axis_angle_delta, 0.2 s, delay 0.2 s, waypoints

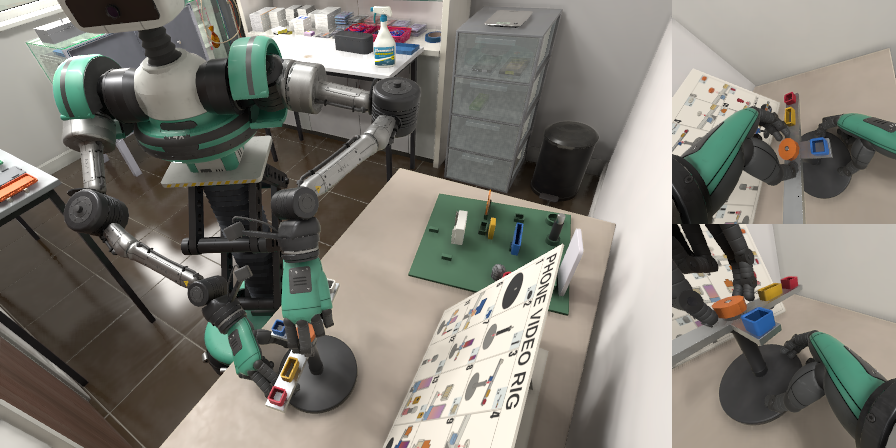R 527 278 30, -2 72 -69, 99 11 9, 72, tips 16 4 124, 24 90 126, 6 91 125, -10 40 66, -21 39 60. L 524 325 153, 1 0 -100, -99 -11 0, 42, tips 15 -18 124, 24 -76 125, 6 -75 125, -10 -40 66, -21 -39 60. Base. Camera 869 475 721, -72 -14 -68, -7 99 -12

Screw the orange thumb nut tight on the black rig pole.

right position: 0.1 -0.1 -0.7; rotation: -0.71 -0.67 -0.22 1.1; gripper: 7.3; thumb: -1.3 -0.2 -0.1; index: 0.0 0.0 0.0; middle: 0.1 0.0 0.0; ring: 0.0 0.0 0.0; little: 0.1 0.0 -0.1
left position: 0.0 0.0 0.0; rotation: -0.09 0.61 -0.78 0.2; gripper: 2.9; thumb: 0.0 -0.6 0.0; index: 0.0 0.8 0.0; middle: 0.0 0.7 0.0; ring: 0.0 0.0 0.0; little: 0.1 0.0 -0.1
base: 0.0 0.0 0.0
